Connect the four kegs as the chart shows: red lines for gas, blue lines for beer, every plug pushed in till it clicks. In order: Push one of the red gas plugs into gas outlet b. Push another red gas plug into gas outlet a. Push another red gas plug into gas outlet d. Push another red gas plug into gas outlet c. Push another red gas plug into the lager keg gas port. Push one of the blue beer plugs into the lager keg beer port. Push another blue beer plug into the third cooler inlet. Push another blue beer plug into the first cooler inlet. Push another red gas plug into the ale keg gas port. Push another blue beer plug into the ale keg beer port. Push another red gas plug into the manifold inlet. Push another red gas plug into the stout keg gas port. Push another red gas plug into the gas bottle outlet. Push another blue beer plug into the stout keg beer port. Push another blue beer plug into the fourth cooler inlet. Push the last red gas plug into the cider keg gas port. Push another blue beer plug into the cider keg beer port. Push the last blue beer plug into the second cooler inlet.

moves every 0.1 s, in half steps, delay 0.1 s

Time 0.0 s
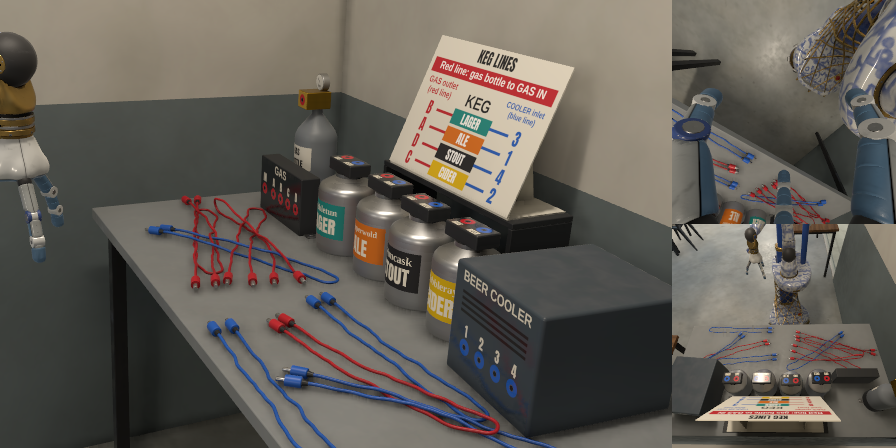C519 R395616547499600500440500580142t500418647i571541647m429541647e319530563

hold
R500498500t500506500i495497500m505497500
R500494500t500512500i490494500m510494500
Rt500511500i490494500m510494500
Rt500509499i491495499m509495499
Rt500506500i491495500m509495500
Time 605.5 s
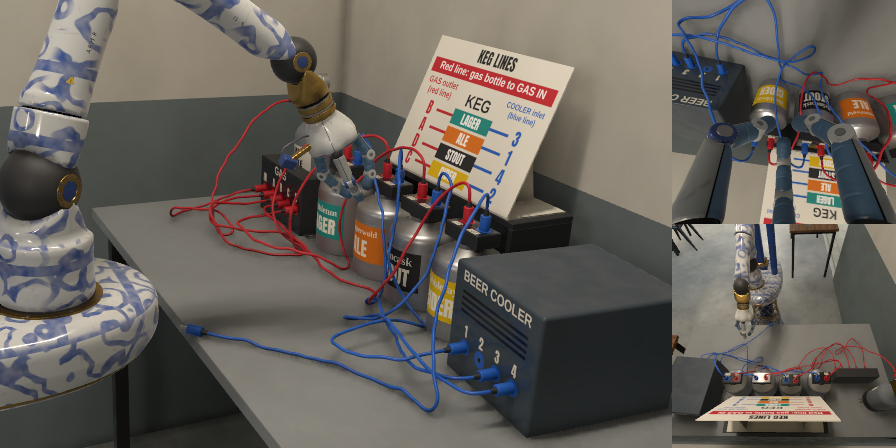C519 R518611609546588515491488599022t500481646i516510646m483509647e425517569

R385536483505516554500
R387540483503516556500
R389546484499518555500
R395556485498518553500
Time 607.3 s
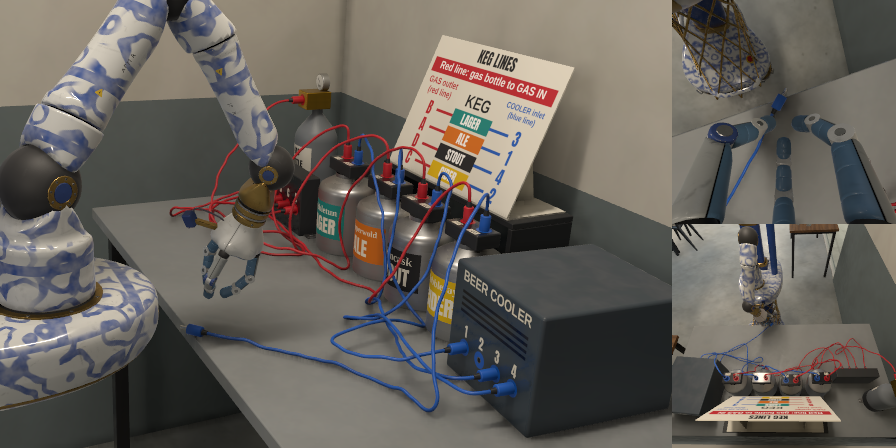C519 R459656601463592512532500595022t500481646i516510646m483509647e441529582

R501528496
R499548494502502502500
R497560493502504502500
R499560496e536542522
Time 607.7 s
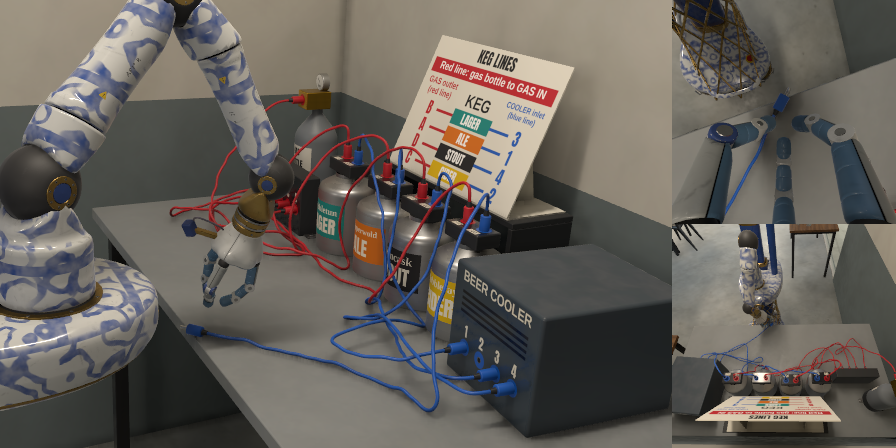C519 R459662600462592513533500594022t500481646i516510646m483509647e445532584

R500552498e529538520
R500540500e524530515
R500530500
R500522498
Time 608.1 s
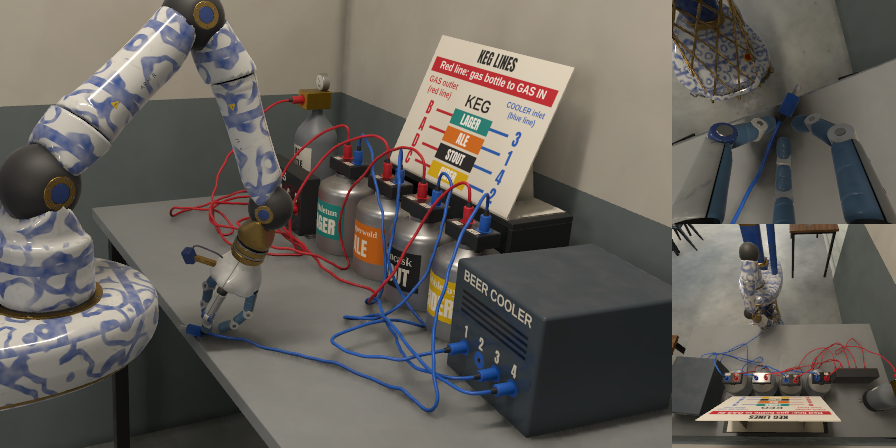C519 R459673600462591514534500594022t500481646i516510646m483509647e452540588

R500518500
R500514500
R498510500
Rm494502503
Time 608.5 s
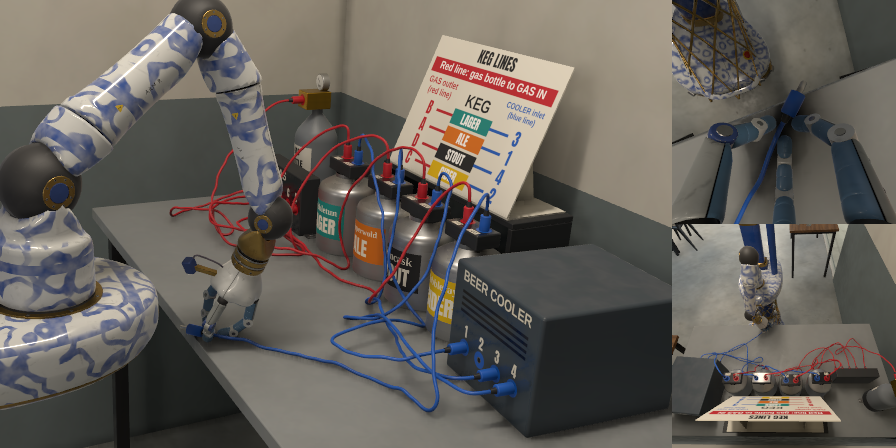C519 R459677599462591514534500594019t500481646i516510646m488508644e454543588

Rm492502504
Rt500500501m491503505
Rm490503505
Rt500501500i498499500m494501504
Rt500505500i496498500m498499503
Rm499499503
Ri496497500m499499502
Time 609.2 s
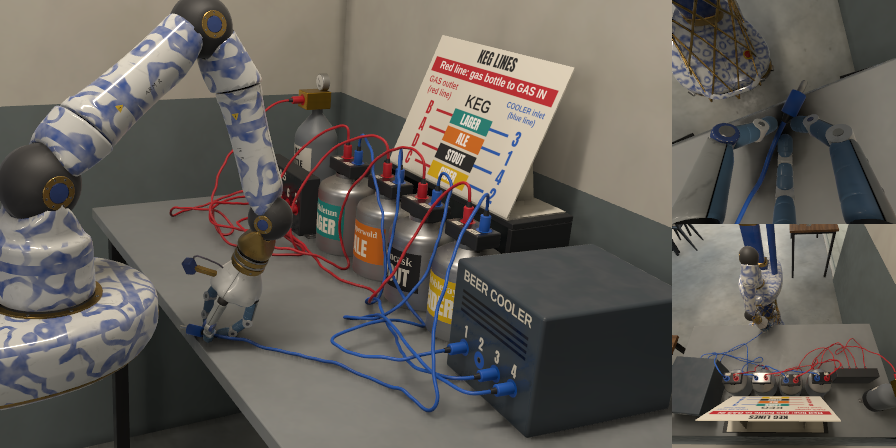C519 R459677599462592514534500594014t500484646i514508647m490507644e454543588

Rt500504500i496497500m500498502
Rt500504500i496497500m500498502
Rt500505500i496497500m500498502
Rt500505500i495497500m501497502
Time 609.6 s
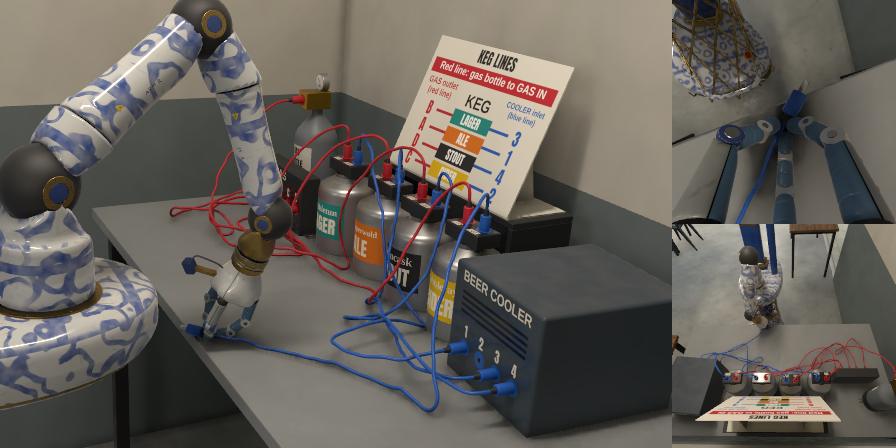C519 R459677599462591514534500594008t500486647i511506647m492506645e454543589

Rt500504499i494497499m502497501
Rt500501499i493496499m498499501
Ri493495499m498499500
Ri494495499
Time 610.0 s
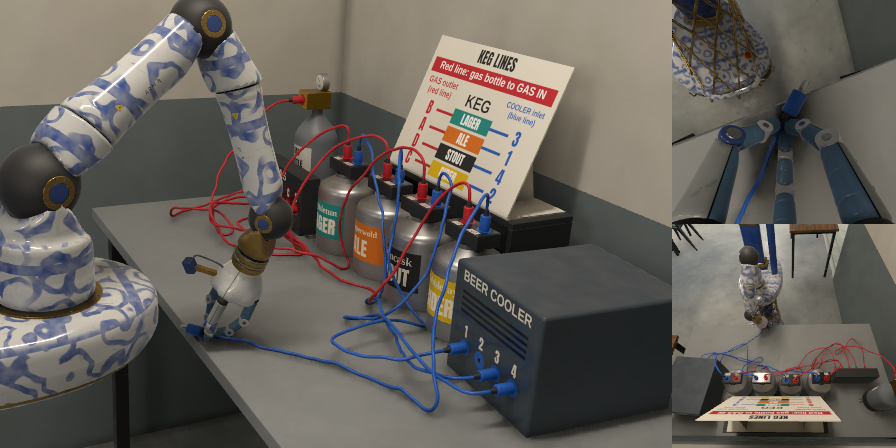C519 R459677599462591514534500594005t500486648i507505648m494506647e454543589

Rt500503499i496497498m500498500
R498508502t500507497i493495494m505496497
Rt500510496i489492492m509493495
Rt500511495i487491491m510492494
